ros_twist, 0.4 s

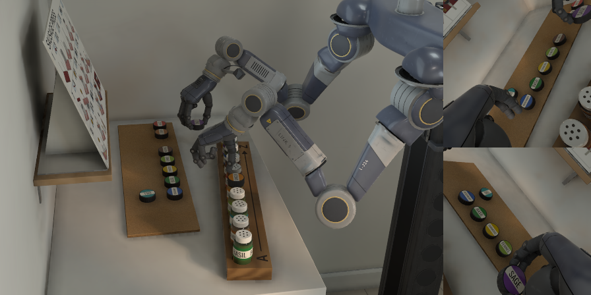R 506 -274 975, 1 -1 -100, 93 36 1, 35, tips 15 20 124, 24 69 125, 7 69 125, -10 43 56, -22 42 51. L 500 10 993, -1 0 -100, -83 55 0, 57, tips 15 -10 124, 24 -82 125, 6 -82 125, -10 -40 64, -21 -39 56. Base. Camera 759 1364 1772, -17 -87 -47, -98 18 3

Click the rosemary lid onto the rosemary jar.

right_twist: {linear: {x: -0.129, y: 0.105, z: 0.067}, angular: {x: 0.00, y: 0.01, z: -0.11}}
right_gripper: {position: 0.020}
right_thumb: {thumb_x: 0.000, thumb_y: 0.000, thumb_z: 0.000}
right_index: {index_x: 0.000, index_y: 0.000, index_z: 0.000}
right_middle: {middle_x: 0.000, middle_y: 0.000, middle_z: 0.000}
right_ring: {ring_x: 0.000, ring_y: 0.000, ring_z: 0.000}
right_little: {little_x: 0.000, little_y: 0.000, little_z: 0.000}
left_twist: {linear: {x: 0.157, y: -0.095, z: -0.107}, angular: {x: -0.01, y: 0.00, z: 0.03}}
left_gripper: {position: 0.057}
left_thumb: {thumb_x: 0.000, thumb_y: 0.000, thumb_z: 0.000}
left_index: {index_x: 0.000, index_y: 0.000, index_z: 0.000}
left_middle: {middle_x: 0.000, middle_y: 0.000, middle_z: 0.000}
left_ring: {ring_x: 0.000, ring_y: 0.000, ring_z: 0.003}
left_little: {little_x: -0.001, little_y: 0.000, little_z: 0.006}
cmd_vel: {linear: {x: 0.000, y: 0.000}, angular: {z: 0.000}}
